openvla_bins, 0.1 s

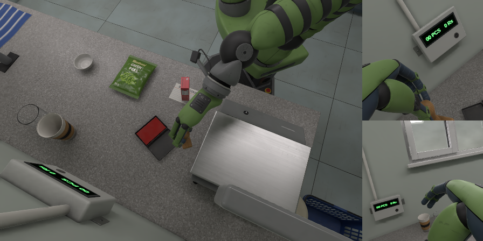R -161 -445 538, 14 95 29, -85 27 -46, 118, tips 15 -28 141, 23 110 144, 6 110 144. L 12 34 533, -13 54 83, 61 -62 50, 27, tips 15 -20 147, 23 -63 144, 5 -62 144. Camera 714, -5 -33 -94

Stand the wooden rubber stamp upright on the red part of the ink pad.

128 128 128 128 128 128 255 128 128 128 128 128 128 128 128 128 117 123 131 128 132 142 27 128 128 128 128 128 128 128 128 128
